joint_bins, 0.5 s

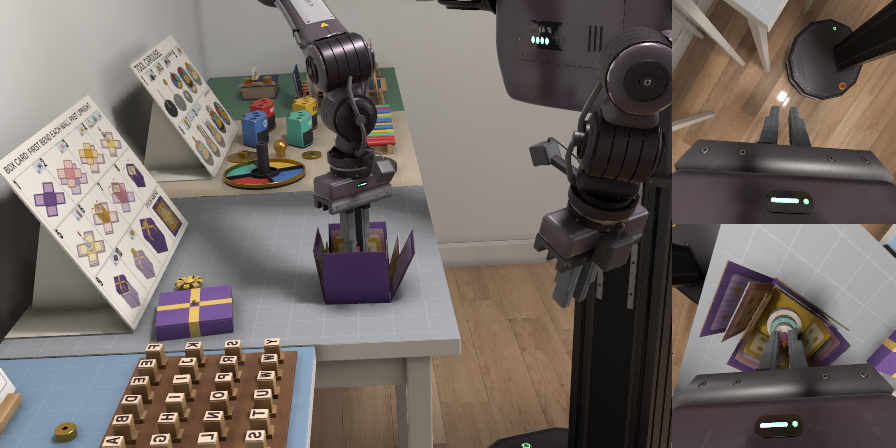R joints 98 52 -118 122 -69 -7 75, 369 -208 73, -1 -1 -100, 99 -14 -1, 11. L joints 93 59 -102 113 -71 16 39, 401 177 131, -16 -31 -94, -96 29 6, 12. Torso joints 743. Base. Camera 1161 619 568, -63 -69 -37, -72 69 -6

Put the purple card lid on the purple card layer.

129 128 129 129 127 129 129 50 128 128 128 128 128 128 128 29 128 128 128 128
